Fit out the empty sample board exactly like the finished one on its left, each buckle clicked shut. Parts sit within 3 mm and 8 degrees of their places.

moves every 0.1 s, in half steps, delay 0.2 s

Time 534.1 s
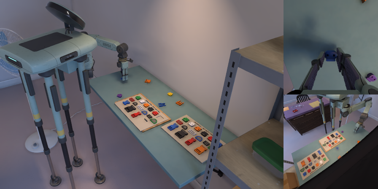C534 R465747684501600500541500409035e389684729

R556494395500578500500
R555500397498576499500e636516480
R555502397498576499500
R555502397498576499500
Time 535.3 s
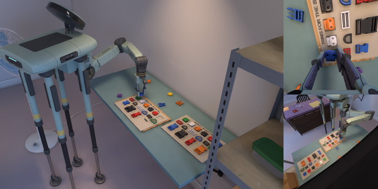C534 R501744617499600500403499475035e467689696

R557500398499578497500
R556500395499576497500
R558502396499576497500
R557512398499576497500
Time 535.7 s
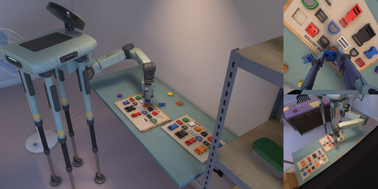C534 R513744594499600500405499532035e480692674

R555522404499572497500
R545524423499558497500
R533520446499542497500
R517510475499520497500
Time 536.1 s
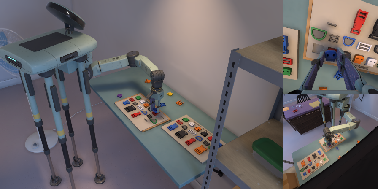C534 R524747572498600501436499577035e486696651

R507502494498506499500
hold
R501500503
hold
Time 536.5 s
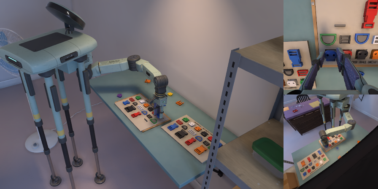C534 R527749567499600500447499585035e486697647

hold
hold
R502500501
hold
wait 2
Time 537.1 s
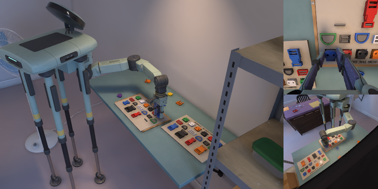C534 R527749567499600500447500585035e486697647

R502510501
R506520502501500498500
R504522502
R502514501
R500510500
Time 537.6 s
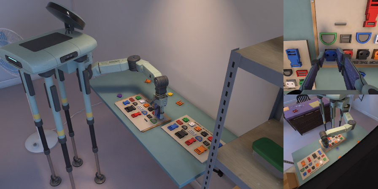C534 R528751568500600500447500585035e487699647

R500508500
hold
hold
hold
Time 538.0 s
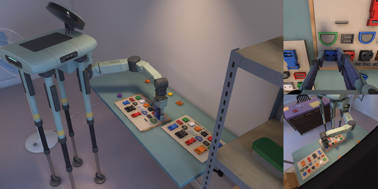C534 R528754568500600500447500585035e487700648

R500500500500500500510
R500500500500500500506
hold
hold
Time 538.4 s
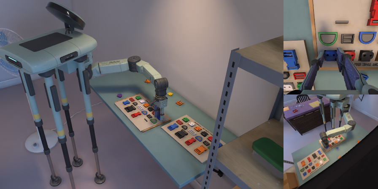C534 R528754568500600500447500585041e487700648

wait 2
R500484500
R500470504500498500515
R497462523500488500500
R493464549500474500500
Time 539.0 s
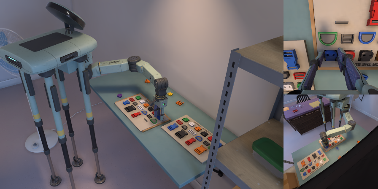C534 R528751568500600500446500584041e486698648

R489472584500456500500
R487482611500440500500
R483492625499432502500e469494617
R482498629499430502500e464502615
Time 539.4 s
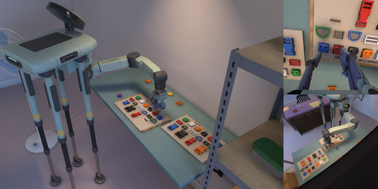C534 R526745581501600500428500569056e483694664

R482500627499432502500e455500609
R482500627499432502500
R482500627501432503500
R483500625501432503500
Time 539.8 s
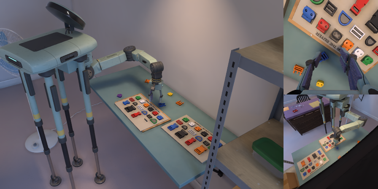C534 R522744608501600499403501524056e473693688

R483500625502432501500
R483500625502432501500
R482500627501432503500
R483502625499434502500
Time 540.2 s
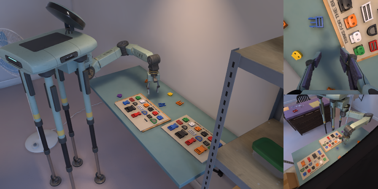C534 R519744636501600500404501473056e458692707

R482502627500432500500
R483502625502432501500
R483516625502432501500
R483530621502436501500
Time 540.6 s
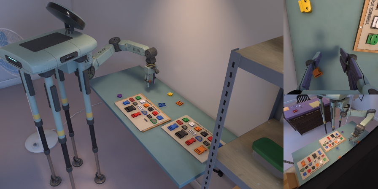C534 R515744663501600499429500429056e441691719

R486530596500450500500
R490522567500464500500
R495512533502482501500
hold
